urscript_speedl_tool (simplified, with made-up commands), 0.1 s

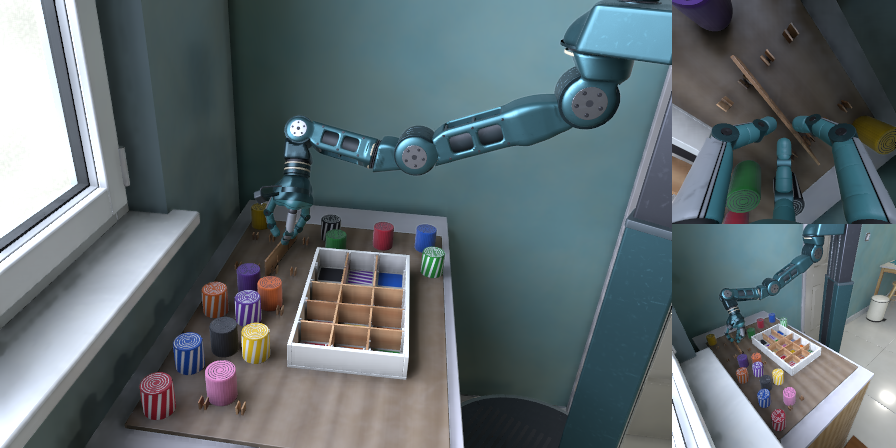R -103 635 1156, -19 98 8, -13 -11 99, 23, tips 0 -19 153, 18 10 152, -17 10 153. Base. Camera 707, 1 46 89, 100 -3 0

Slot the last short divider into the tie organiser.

speedl(in_tool([-0.004, -0.005, 0.058, 0.02, 0.05, 0.01]), a=5)
rq_move(233)
set_thumb([0.000, 0.017, 0.000])
set_index([-0.012, -0.007, 0.000])
set_middle([0.015, -0.008, 0.000])
set_base([0.000, 0.000, 0.00])
